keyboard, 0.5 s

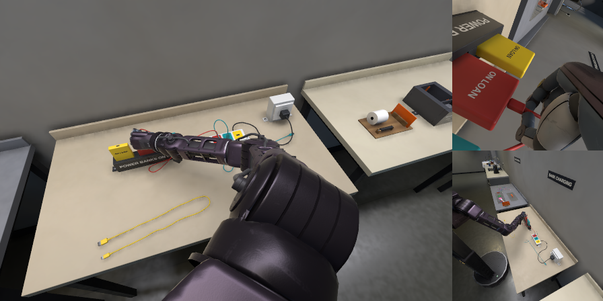R -305 571 507, -40 31 86, -91 -1 -42, 0, tips 14 34 88, 17 41 90, 6 37 53, -8 36 47, -18 35 43. Base. Head -61 53. Camera 718, 0 80 61, 100 0 0

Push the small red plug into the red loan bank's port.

> d3 little 0 1 0
